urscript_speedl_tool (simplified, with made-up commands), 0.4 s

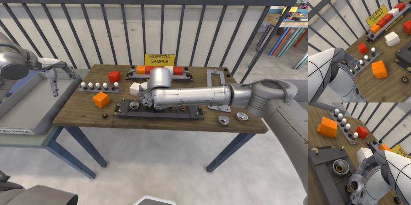R -41 479 466, 0 100 0, -46 0 89, 45, tips 13 19 134, 26 80 135, 7 80 136, -11 46 60. L -377 340 430, 0 100 0, -18 0 -98, 104, tips 9 10 133, 25 -112 135, 7 -113 135, -11 -113 131. Base. Head 11 46. Camera 1408, 0 72 69, 100 0 0

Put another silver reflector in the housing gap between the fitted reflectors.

right: speedl(in_tool([0.003, -0.001, 0.013, 0.00, 0.00, 0.00]), a=5)
right: rq_move(181)
right: set_thumb([0.000, 0.000, 0.000])
right: set_index([0.000, 0.000, 0.000])
right: set_middle([0.000, 0.000, 0.000])
right: set_ring([0.000, 0.000, 0.000])
left: speedl(in_tool([0.001, -0.001, 0.000, 0.00, 0.00, 0.00]), a=5)
left: rq_move(0)
left: set_thumb([0.000, 0.000, 0.000])
left: set_index([0.000, 0.000, 0.000])
left: set_middle([0.000, 0.000, 0.000])
left: set_ring([0.000, 0.000, 0.000])
set_base([0.000, 0.000, 0.000])
set_head([0.00, 0.00])
